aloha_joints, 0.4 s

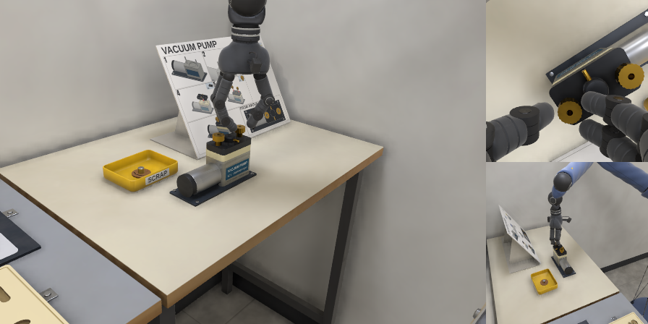R joints 123 28 -120 97 -74 27 85, 802 -160 134, 0 0 -100, 34 94 0, 26, tips 0 -24 176, 15 24 178, -15 24 178. Torso joints 567. Base. Camera 71 351 444, 74 -53 -42, -56 -83 5
[2.151, 0.493, -2.094, 1.698, -1.285, 0.467, 1.482, 0.17, 0.000, -0.024, 0.176, 0.015, 0.024, 0.178, -0.015, 0.024, 0.178, 0.567, 0.000, 0.000, 0.000]

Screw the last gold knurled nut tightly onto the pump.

[2.203, 0.466, -2.179, 1.704, -1.206, 0.504, 0.711, 0.17, 0.000, -0.025, 0.176, 0.015, 0.023, 0.178, -0.015, 0.024, 0.178, 0.566, 0.000, 0.000, 0.000]
